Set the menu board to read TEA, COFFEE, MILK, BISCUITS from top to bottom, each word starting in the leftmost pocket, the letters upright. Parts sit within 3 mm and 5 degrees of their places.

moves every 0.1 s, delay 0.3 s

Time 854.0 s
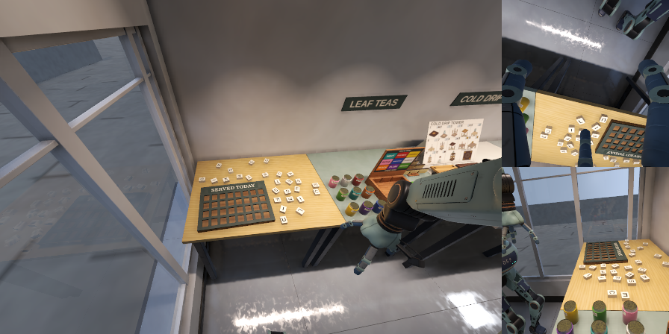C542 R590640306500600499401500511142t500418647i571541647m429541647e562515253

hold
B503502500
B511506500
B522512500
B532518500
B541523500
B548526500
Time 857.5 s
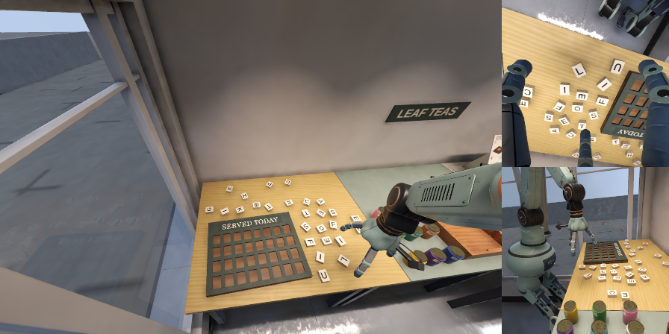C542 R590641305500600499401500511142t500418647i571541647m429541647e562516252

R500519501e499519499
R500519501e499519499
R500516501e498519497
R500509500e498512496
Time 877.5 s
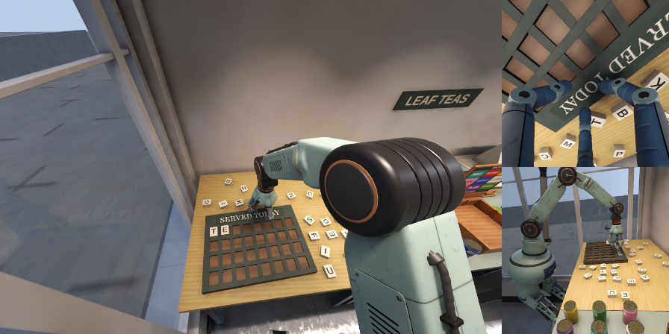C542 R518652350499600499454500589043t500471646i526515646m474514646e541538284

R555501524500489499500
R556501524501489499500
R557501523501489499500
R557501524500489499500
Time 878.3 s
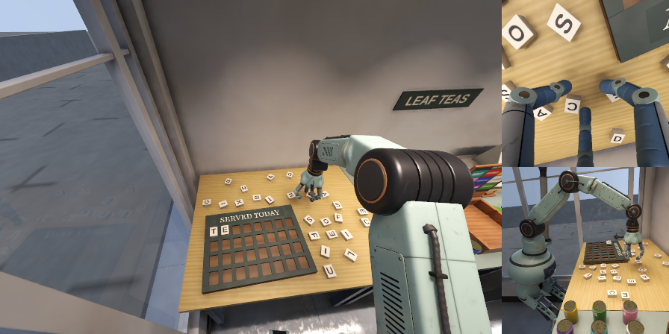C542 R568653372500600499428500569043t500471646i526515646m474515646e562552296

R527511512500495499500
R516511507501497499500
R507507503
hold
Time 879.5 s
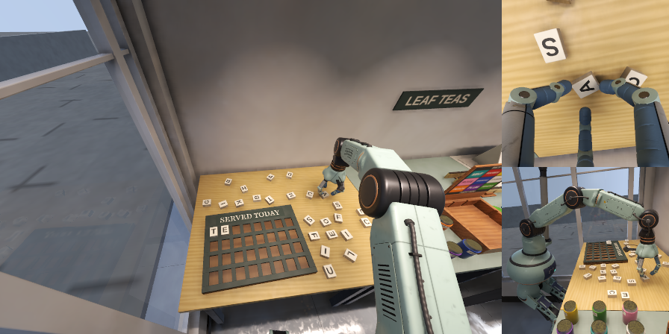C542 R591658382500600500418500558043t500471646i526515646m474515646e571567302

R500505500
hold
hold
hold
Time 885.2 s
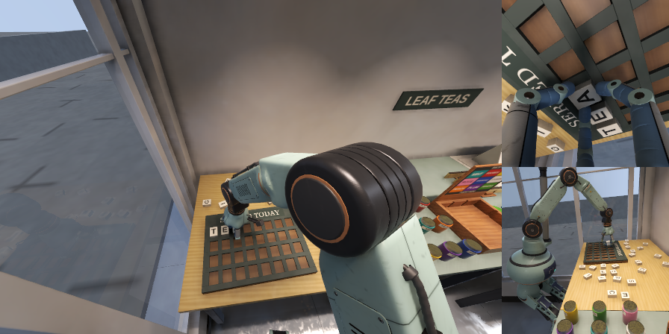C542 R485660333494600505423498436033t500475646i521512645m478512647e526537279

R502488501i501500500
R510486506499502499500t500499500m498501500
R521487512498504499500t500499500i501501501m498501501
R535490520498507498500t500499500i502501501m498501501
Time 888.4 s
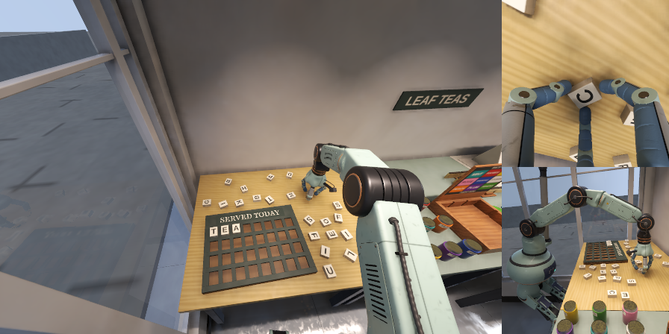C542 R573665382500600500400500495043t500471646i526515646m474514647e563566303

hold
Rt500505500i496498500m505497500
Rt500506500i495497500m505497500
Rt500502499i497498499m502498499
Rt500505498i493496497m506496497
Rt500508496i489494495m511494495
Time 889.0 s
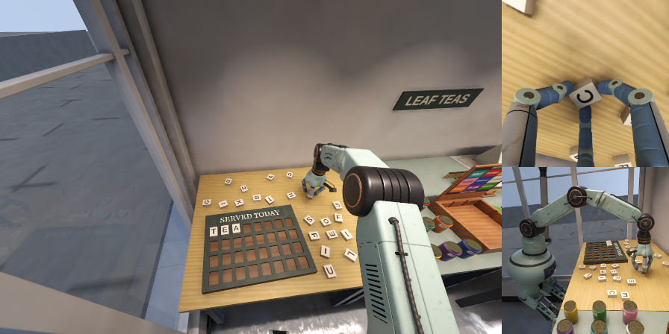C542 R573665382500600500400500495034t500475647i522513647m479513648e563566303

Rm511494495
R500494500t500508497
R500483500
R494475496500499500500t500508497
R485474490500497500500i490494495m510493495
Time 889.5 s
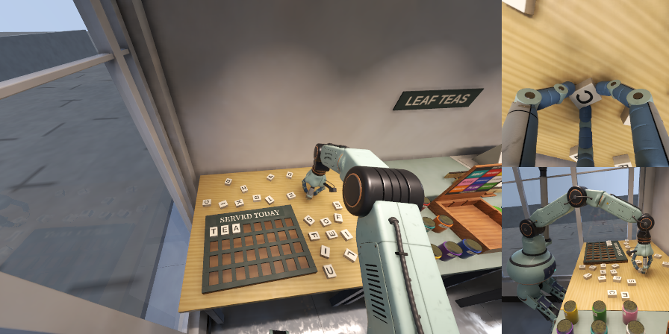C542 R573664382500600500400500495032t500476646i521512647m480512647e563565303

R471478483500495499500
R457485475500493500500i489494495m511493495
R450492470499492500500i490494496
R448496468499491500500
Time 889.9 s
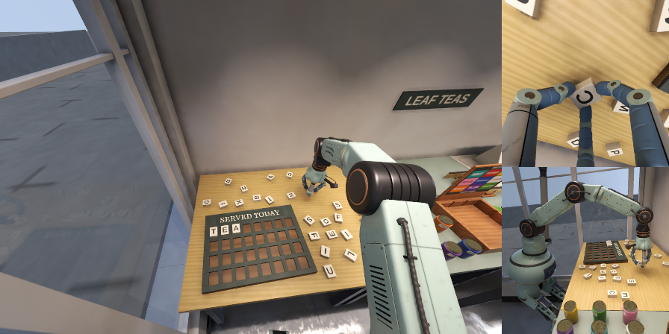C542 R568654379500600500400500491031t500476646i521512646m480512646e559555298

R447498469500491500500
R447498469500491500500
R447498468499492501500
R448499469499492501500
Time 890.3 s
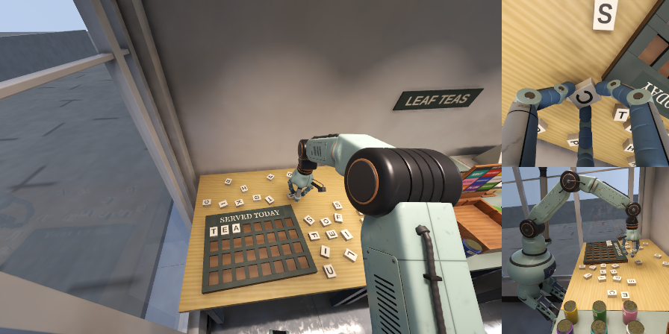C542 R550651368501600500402501481031t500476646i521512646m480512646e552545291

R449500469500491501500
R448500469500491501500
R449501469500492502500
R447501469501491502500
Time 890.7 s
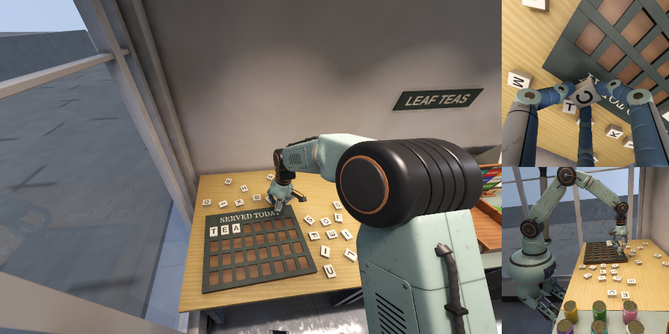C542 R523651352500600500406500466031t500476646i521512646m480512646e541536282

R448501469501491502500
R448501469501492502500
R448501469501492502500
R448502468501491503500
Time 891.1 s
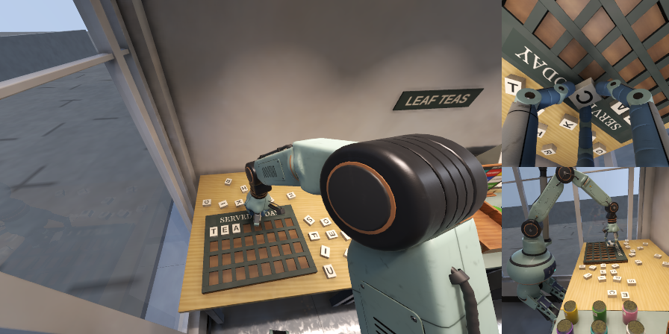C542 R500651338499600502411500454031t500476646i521512646m480512646e532533276

R452504471501492503500
R458506475501493502500
R468507481501494501500
R480507488
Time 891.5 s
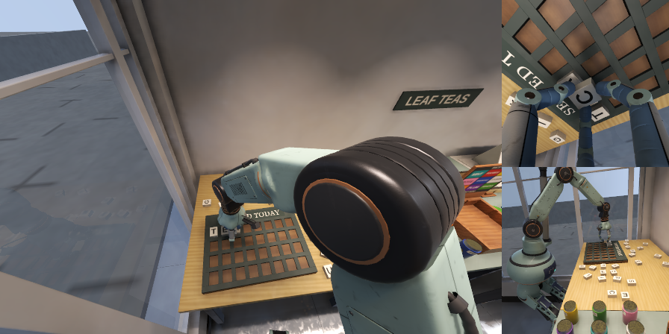C542 R477651324495600504418498443031t500476646i521512646m480512646e524532272

R490505494500499501500
R496502498500499501500
hold
hold
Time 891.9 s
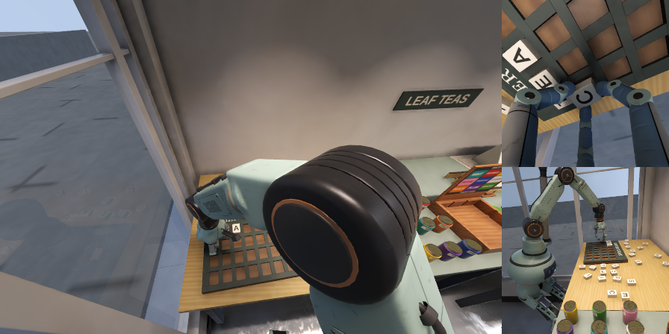C542 R465654316494600505422498437031t500476646i521512646m480512646e518534271

hold
R501507501
R501512502499500500500
R500511502
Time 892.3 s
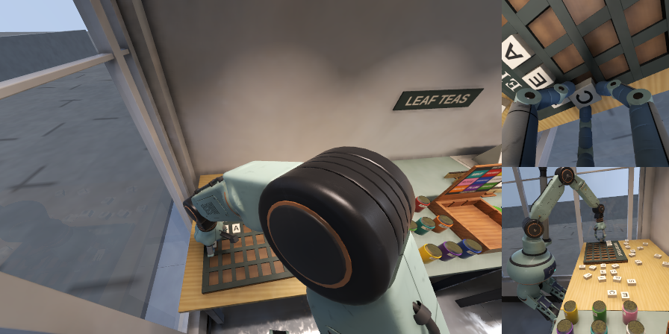C542 R465655316494600505423498437031t500476646i521512646m480512646e518534271

R500507501
R501504499
R502502499
R501502499
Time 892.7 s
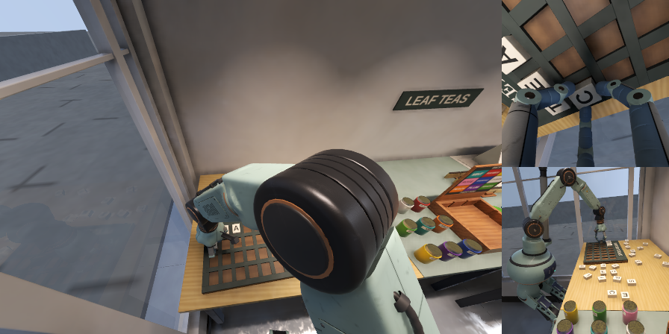C542 R465659317494600504423497437031t500476646i521512646m480512646e517536272

R500502500i490495496m510492495
hold
hold
Rt500507498i493496497m508494496
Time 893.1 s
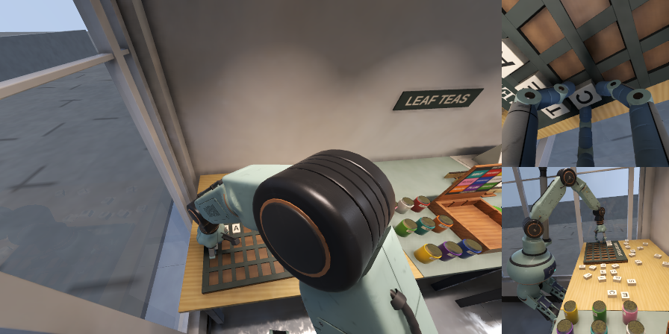C542 R465660316493600504423497437031t500476646i521512646m480512646e517536273

R500500500500499499500t500502499i497499499m503498499
Rt500499500i501501500m499501500
R500499500t500497500i503501500m497502500
R500493500t500496500i504502500m497502500
R502488500500501501500
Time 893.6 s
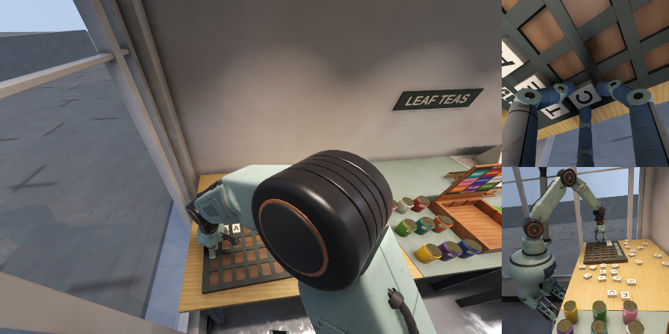C542 R465660316494600504423498436033t500475647i521512646m478512647e517537273

R512487503500504500500m498501500
R526488506499509499500i501501500
R543490510498515498500
R555493513497519498500
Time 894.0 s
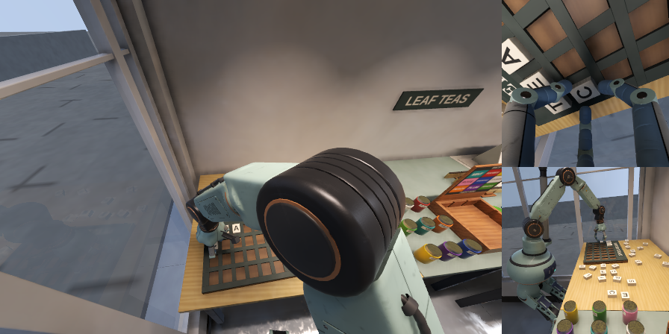C542 R468656317494600504422498438041t500471647i524514646m476514647e519534272

R562495515497522498500i501500500
R562497515498522497500
R562499515498522497500
R562499515499521498500
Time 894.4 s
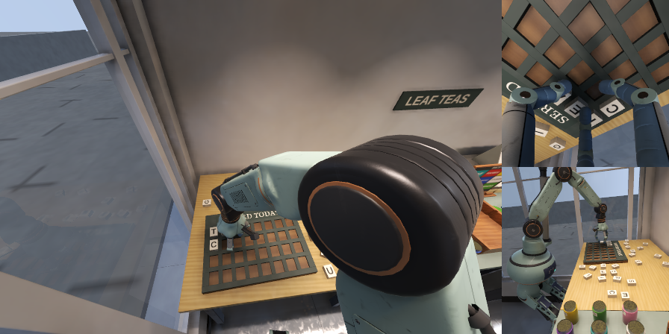C542 R490652322497600501408498462042t500471647i525515646m475515647e530530271

R563499515500521499500
R563500514500522499500
R562500514500522499500
R562501515500522499500
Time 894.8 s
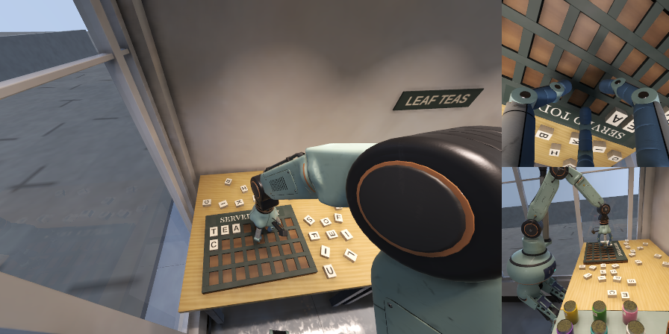C542 R518652329499600500400499494042t500471647i526515646m475515647e541527271

R562501515500522499500
R561501515500521499500
R562502515500521499500
R561503514500521499500
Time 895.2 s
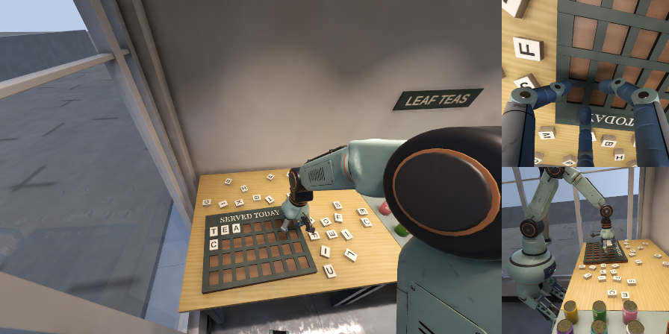C542 R542652335499600500403499524042t500471647i526515646m475515647e549528273

R555507513500519499500
R546510511500516499500
R531512508501511499500
R518511504501506500500
